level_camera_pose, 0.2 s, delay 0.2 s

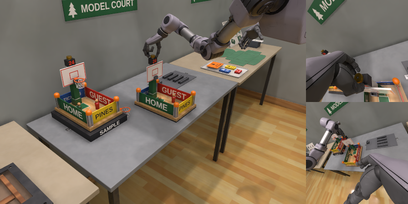R 557 344 1327, -28 48 -83, -75 43 51, 96, tips 15 -12 123, 26 105 124, 5 106 125, -16 106 122, -40 102 103. L 1 439 1359, 0 100 0, 98 0 -21, 33, tips 15 -22 124, 23 -71 126, 5 -71 126, -11 -40 66, -27 -37 59. Base. Camera 753, 0 49 87, 100 -1 0
R639586582472548417425543551096t500500500i500500500m500500500r500500500l500500500 L500610590500600500598500479033t500500500i500500500m500500500r500500500l500500500 B500500500

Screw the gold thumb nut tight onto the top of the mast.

L500610590500600500599500487033t500501500
